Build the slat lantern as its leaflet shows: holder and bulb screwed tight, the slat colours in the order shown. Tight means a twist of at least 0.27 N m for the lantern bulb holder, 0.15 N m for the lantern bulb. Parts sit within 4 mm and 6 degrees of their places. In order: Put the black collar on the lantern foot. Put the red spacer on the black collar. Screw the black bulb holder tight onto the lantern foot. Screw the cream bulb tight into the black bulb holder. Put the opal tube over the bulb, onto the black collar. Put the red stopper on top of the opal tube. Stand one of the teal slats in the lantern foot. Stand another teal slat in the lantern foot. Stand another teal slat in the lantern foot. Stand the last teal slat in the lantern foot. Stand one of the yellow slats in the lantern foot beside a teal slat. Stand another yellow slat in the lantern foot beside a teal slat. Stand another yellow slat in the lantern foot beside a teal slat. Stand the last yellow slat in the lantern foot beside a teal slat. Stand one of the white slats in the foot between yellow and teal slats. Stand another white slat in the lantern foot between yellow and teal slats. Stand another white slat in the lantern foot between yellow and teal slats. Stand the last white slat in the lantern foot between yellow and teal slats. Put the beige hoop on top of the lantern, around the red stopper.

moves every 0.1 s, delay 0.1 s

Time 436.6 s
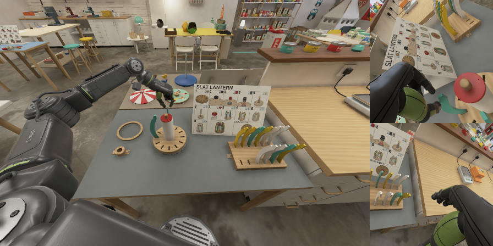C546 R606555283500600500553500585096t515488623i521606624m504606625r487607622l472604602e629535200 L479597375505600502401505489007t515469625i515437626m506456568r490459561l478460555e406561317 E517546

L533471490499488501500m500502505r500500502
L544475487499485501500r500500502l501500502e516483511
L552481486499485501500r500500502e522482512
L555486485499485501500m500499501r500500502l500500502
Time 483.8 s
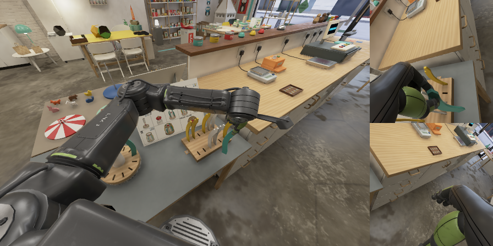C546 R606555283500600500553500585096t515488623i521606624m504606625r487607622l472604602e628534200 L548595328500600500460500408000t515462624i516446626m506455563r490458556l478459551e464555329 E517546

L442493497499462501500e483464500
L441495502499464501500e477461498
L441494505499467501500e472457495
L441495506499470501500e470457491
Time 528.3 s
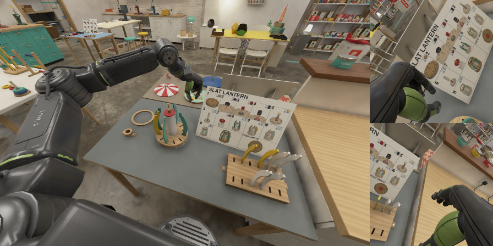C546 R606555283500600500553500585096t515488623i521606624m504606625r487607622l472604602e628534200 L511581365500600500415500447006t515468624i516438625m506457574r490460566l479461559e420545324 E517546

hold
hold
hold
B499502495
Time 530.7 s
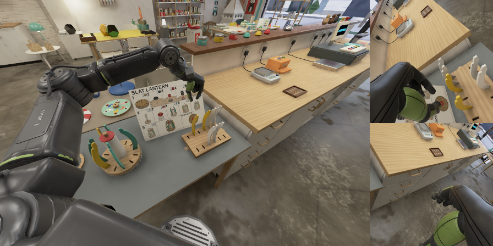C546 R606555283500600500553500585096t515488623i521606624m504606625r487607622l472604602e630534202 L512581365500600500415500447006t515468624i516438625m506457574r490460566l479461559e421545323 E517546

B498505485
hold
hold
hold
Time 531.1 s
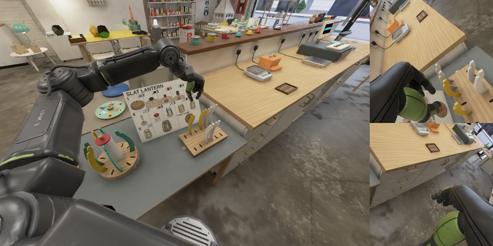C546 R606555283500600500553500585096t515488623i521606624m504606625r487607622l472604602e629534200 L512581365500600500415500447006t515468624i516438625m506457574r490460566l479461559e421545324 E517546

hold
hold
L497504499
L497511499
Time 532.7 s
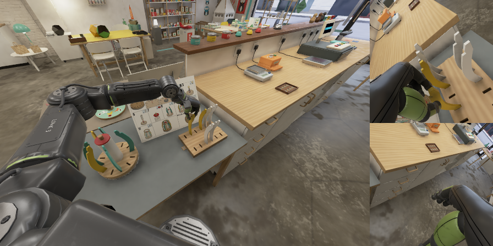C546 R606554283500600500553500585096t515488623i521606624m504606625r487607622l472604602e629534200 L510610365500600500416500446003t515466624i516440626m506457574r490460566l479461559e418557323 E517546

Lt500496500i501505500
L499499499t500496500i501505500
Lt500496500i501505500
Lt500497499i500503499
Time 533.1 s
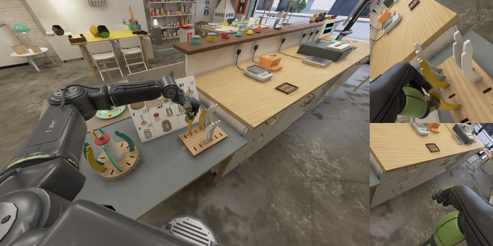C546 R606554283500600500553500585096t515488623i521606624m504606625r487607622l472604602e629534200 L510610365500600500416500446000t515463625i516444626m506457574r490460566l479461559e418557324 E517546

Lt500493497i501508497m500500498r500500498l500499499
Lt501488495i502512495m500500497r500500497l501500497
L499498499m500500497
L499493499t501487496i502512496m500500497r500500497l501500497
L499487499m500500497r500500497
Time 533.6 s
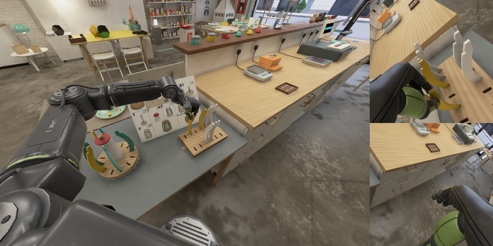C546 R606554283500600500553500585096t515488623i521606624m504606625r487607622l472604602e629534200 L510610365500600500416500446000t515462624i517446626m506456571r490460563l479461557e418557323 E517546

L498479499501501500500t501488496i502512495m500500497l500500498
L494472498501502500500m500500497r500500497l500500498
L483470496500506500500
L471472494500511500500m500500497r500499497l500499498
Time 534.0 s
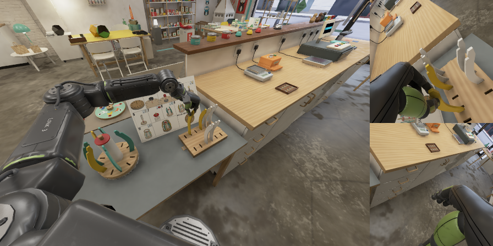C546 R606554283500600500553500585096t515488623i521606624m504606625r487607622l472604602e628534200 L509602364500600501415500447000t515461624i517446625m506456568r490460560l479461555e417554323 E517546

L459476492500515500500
L451478491499517500500m500500497l500499498
L447481491499519500500m500499498r499499498e468497478
L446483491500519500500
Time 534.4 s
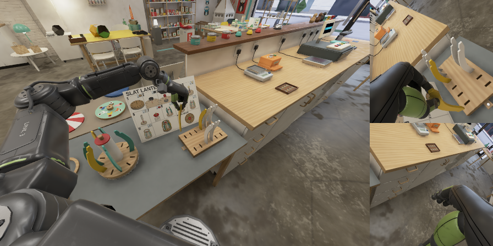C546 R606554283500600500553500585096t515488623i521606624m504606625r487607622l472604602e629534200 L493591362500600501406500466000t515461624i517445625m506456565r491459558l479460552e405552317 E517546

L447483491500519500500
L446486490499520501500t502488496m500500499r500498499l500499499
L446486490499520501500
L446487489500520501500
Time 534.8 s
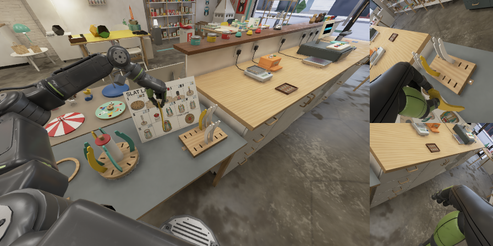C546 R606555283500600500553500585096t515488623i521606624m504606625r487607622l472604602e629534200 L470585358500600501400500494000t515461624i517445625m506455563r490458556l478459551e394552307 E517546

L446487489500520501500
L446487489499520501500
L447487489499520501500
L451488489500519501500
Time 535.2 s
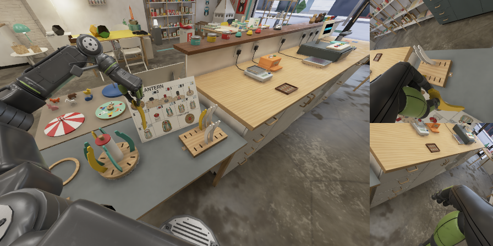C546 R606555283500600500553500585096t515488623i521606624m504606625r487607622l472604602e629534200 L444579353500600501404500528000t515461624i517445625m506455563r490457556l478459551e388552300 E517546

L461490490500515501500e497495496
L474493493499510501500e498495496
L487496496499505501500
hold
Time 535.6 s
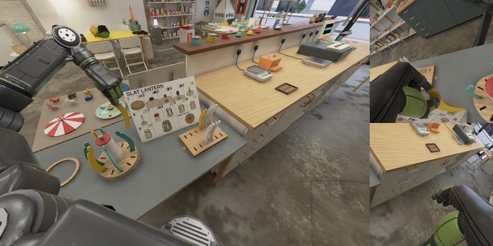C546 R606555283500600500553500585096t515488623i521606624m504606625r487607622l472604602e629534200 L429575350501600501411500546000t515461624i517445625m506455563r490457556l478459551e387550299 E517546

hold
hold
hold
hold
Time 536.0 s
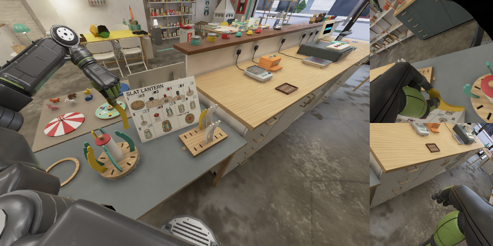C546 R606555283500600500553500585096t515488623i521606624m504606625r487607622l472604602e629534200 L429575350500600500411500546000t515461624i517445625m506455563r490457556l478459551e387550299 E517546

hold
L501499499
hold
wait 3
Le499494497
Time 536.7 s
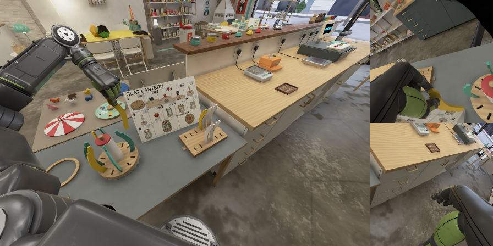C546 R606555283500600500553500585096t515488623i521606624m504606625r487607622l472604602e629534200 L429575350500600500411500546000t515461624i517445625m506455563r490457556l478459551e387550299 E517546

Le498489495
hold
Le499490497
Le499489497
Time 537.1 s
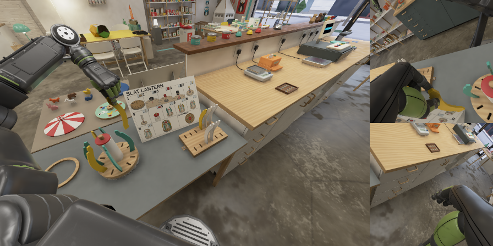C546 R606554283500600500553500585096t515488623i521606624m504606625r487607622l472604602e629534200 L429575350500600500411500546000t515461624i517445625m506455563r490457556l478459551e386547298 E517546

Le499488496
Le499490496
Le500489497
Le500489496
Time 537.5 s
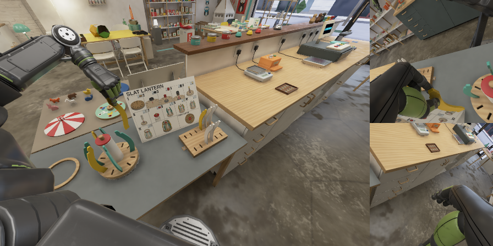C546 R606555283500600500553500585096t515488623i521606624m504606625r487607622l472604602e629534200 L429575350500600500411500546000t515461624i517445625m506455563r490457556l478459551e386543297 E517546

L500499499e501489498
Lt503488496e501488497
Le501488496
Le502486497
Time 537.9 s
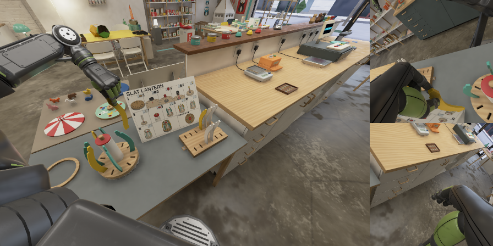C546 R606555283500600500553500585096t515488623i521606624m504606625r487607622l472604602e629534200 L429575350500600500411500546000t516461624i517445625m506455563r490457556l478459551e386538296 E517546

hold
hold
hold
L500500498
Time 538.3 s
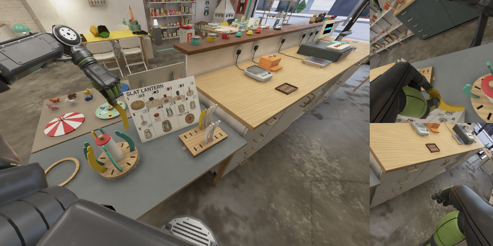C546 R606555283500600500553500585096t515488623i521606624m504606625r487607622l472604602e629534200 L429575350500600500411500546000t516461624i517446625m506455563r490457556l478459551e387534295 E517546

L498505496500499499500
L496512493
L494521489500498499500e488521490
L493528485499498498500e486527487
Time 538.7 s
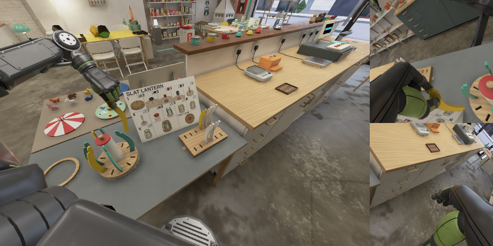C546 R606555283500600500553500585096t515488623i521606624m504606625r487607622l472604602e629534200 L428579348501600500411500545000t516461624i517446625m506455563r490457556l478459551e385536293 E517546

L493531484e487526485
L495530484
L498526487
L501522490
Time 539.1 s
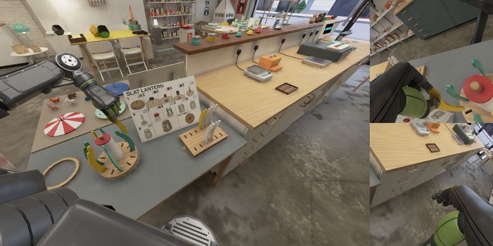C546 R606554283500600500553500585096t515488623i521606624m504606625r487607622l472604602e629534200 L426592342502600499410502544000t516461624i517446625m506455563r490457556l478459551e380546288 E517546

L501516493
L501511496
hold
L500500499500499500500
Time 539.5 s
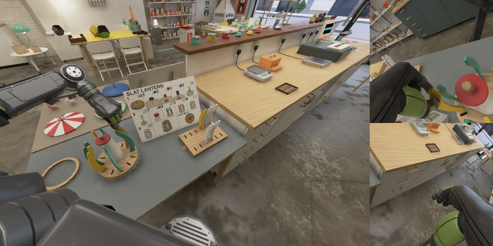C546 R606554283500600500553500585096t515488623i521606624m504606625r487607622l472604602e629534200 L426599340502600499410502544000t516461624i517446625m506455563r490457556l478459551e378549285 E517546

L500499499
hold
hold
L499499501
L498500502
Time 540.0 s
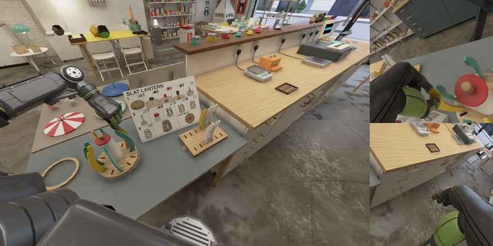C546 R606554283500600500553500585096t515488623i521606624m504606625r487607622l472604602e629534200 L426599340502600499410502543000t516461624i517446625m506455563r490457556l478459551e378550285 E517546

L498501502
L497501502
L497501503
L497501503
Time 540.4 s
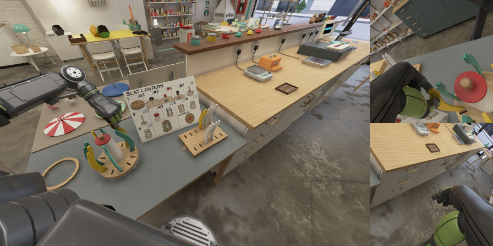C546 R606554283500600500553500585096t515488623i521606624m504606625r487607622l472604602e629534200 L425600341502600499410503543000t516461624i517446625m506455563r490457556l478459551e378549286 E517546

L499501501
L500501500
L500502499
L500502499
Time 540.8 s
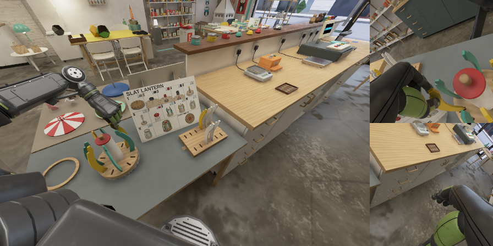C546 R606554283500600500553500585096t515488623i521606624m504606625r487607622l472604602e629534200 L424600342502600499410503543000t516461624i517446625m506455563r490457556l478459551e379549286 E517546

L500502499
L500502499
L500502499
L500503499
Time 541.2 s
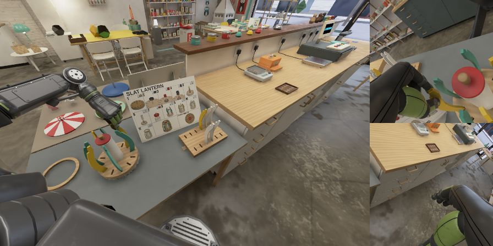C546 R606554283500600500553500585096t515488623i521606624m504606625r487607622l472604602e629534200 L424602342502600499410503543000t516461624i517446625m506455563r490457556l478459551e379549286 E517546

L500504499
L500504499
L500504499
L500504500
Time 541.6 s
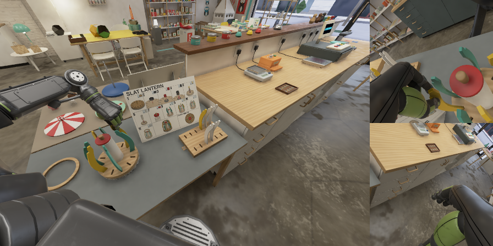C546 R606554283500600500553500585096t515488623i521606624m504606625r487607622l472604602e629534200 L424604342502600499410503543000t516461624i517446625m506455563r490457556l478459551e379550286 E517546

L501504500
L501504499
L500504499
L500503499
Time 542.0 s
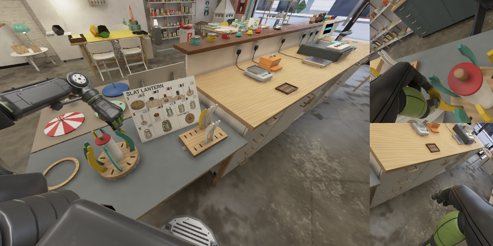C546 R606554283500600500553500585096t515488623i521606624m504606625r487607622l472604602e629534200 L424606342502600499410503543000t516461624i517446625m506455563r490457556l478459551e379550287 E517546

L500499499
hold
L500499500
hold
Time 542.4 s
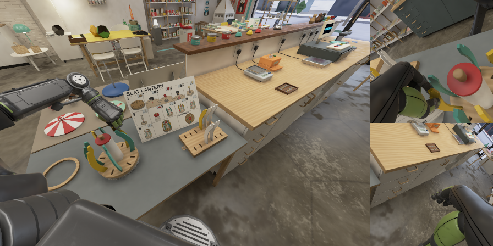C546 R606554283500600500553500585096t515488623i521606624m504606625r487607622l472604602e629534200 L424606342502600499410503543000t516461624i517446625m506455563r490457556l478459551e379550287 E517546

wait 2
Lt502491497i501508497
Lt500498499i500502499
Lt500501500i500499500
Lt500504500i500497500
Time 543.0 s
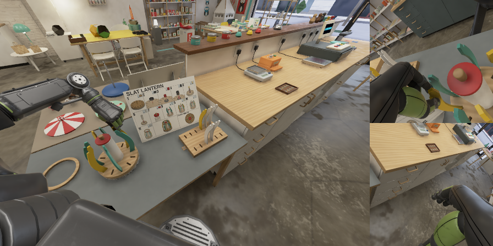C546 R606554283500600500553500585096t515488623i521606624m504606625r487607622l472604602e629534200 L424606342502600499410503543000t516462624i516445625m506455563r490457556l478459551e379550287 E517546

Lt500505500i499495500m500500501
Lt500506500i499494500m500500502r500501502l500501501
Lt499503500i499496500m500501507r500502506l500502505
L500498499m500501505r500502505l500501504
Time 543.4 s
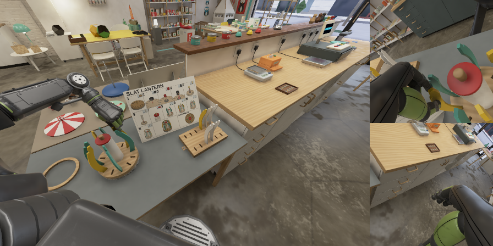C546 R606554283500600500553500585096t515488623i521606624m504606625r487607622l472604602e629534200 L424606342502600499410503543004t516467624i516440625m506455564r490457556l478459551e379550287 E517546

L500493499m500502505r500503505l501501506
L500486499m500501504r500502503
L501478499r500501503l501501504
L504471500500499500500t500501500l500500502
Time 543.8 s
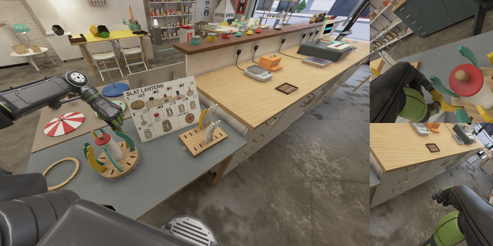C546 R606554283500600500553500585096t515488623i521606624m504606625r487607622l472604602e629534200 L424602342502600499410503543005t515468624i516438625m506458571r490461563l479461558e379550286 E517546

L513470504500498500500m500499502r500500502
L523472508500498501500r500499501l500500501
L536476512500496501500m500499502r500499501
L546479516500494500500r500499501
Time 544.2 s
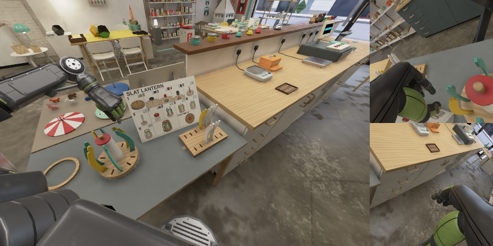C546 R606554283500600500553500585096t515488623i521606624m504606625r487607622l472604602e629534200 L431590345502600500409502541006t515469624i515438625m506457573r490460565l478461559e382545291 E517546

L551483518500493500500i500499500
L553486518500492500500
L554490518501490500500e524482524
L554493518501489500500e526482523
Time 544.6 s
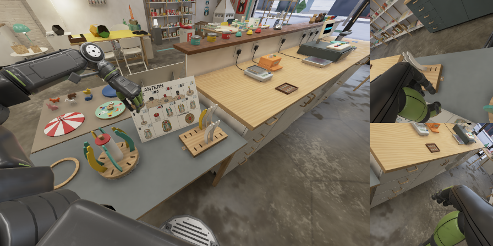C546 R606554283500600500553500585096t515488623i521606624m504606625r487607622l472604602e629534200 L451585351501600499405501532007t515469624i516438625m506456574r490460566l479461560e389540300 E517546

L554496518501488499500e528485523
L555499518501487499500
L555502517501485500500
L555504517501484500500
